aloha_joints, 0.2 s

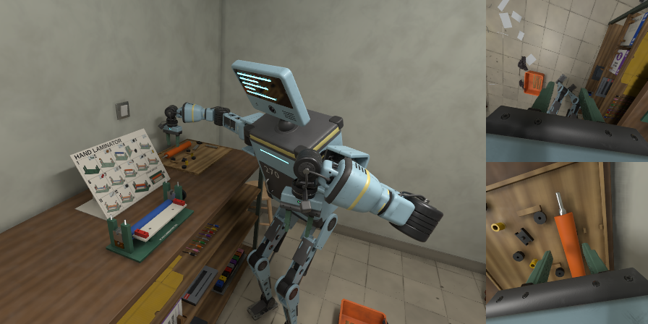R joints 108 100 -83 61 -89 90 -68, 250 -804 89, 0 0 -100, 47 -88 0, 57. L joints 127 71 -75 123 108 -109 -94, 380 338 220, 0 0 -100, 51 -86 0, 48. Torso joints 414. Base. Camera 927 744 719, -57 -71 -41, -79 61 5
[2.217, 1.243, -1.310, 2.146, 1.878, -1.902, -1.644, 0.44, 1.892, 1.750, -1.444, 1.058, -1.551, 1.578, -1.182, 0.52, 0.414, 0.000, 0.000, 0.000]

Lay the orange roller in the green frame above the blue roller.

[2.217, 1.243, -1.311, 2.147, 1.878, -1.902, -1.644, 0.44, 1.886, 1.737, -1.442, 1.023, -1.554, 1.573, -1.216, 0.52, 0.414, 0.000, 0.000, 0.000]
